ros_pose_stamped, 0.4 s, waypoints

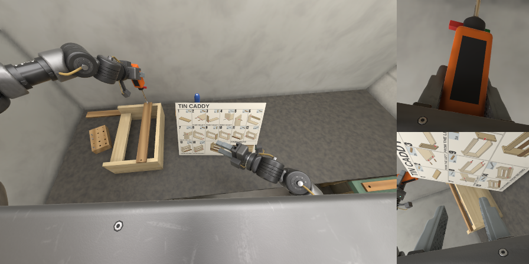R 391 -106 194, 60 72 -34, -22 -26 -94, 44. L 729 271 318, 75 -13 -65, 17 98 0, 42. Base. Camera 119 -2 764, 53 -2 -85, -3 -100 0
right_pose: {position: {x: 0.3908, y: -0.1061, z: 0.1936}, orientation: {x: -0.769, y: 0.282, z: -0.195, w: 0.540}}
right_gripper: {position: 0.0443}
left_pose: {position: {x: 0.7289, y: 0.2709, z: 0.3178}, orientation: {x: 0.079, y: 0.904, z: -0.036, w: 0.419}}
left_gripper: {position: 0.0417}
base: {forward: 0.0000, left: 0.0000, turn_left: 0.000}

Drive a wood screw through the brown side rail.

right_pose: {position: {x: 0.3904, y: -0.1063, z: 0.1937}, orientation: {x: -0.768, y: 0.281, z: -0.195, w: 0.541}}
left_pose: {position: {x: 0.7286, y: 0.2709, z: 0.3163}, orientation: {x: 0.079, y: 0.904, z: -0.036, w: 0.419}}
left_gripper: {position: 0.0318}
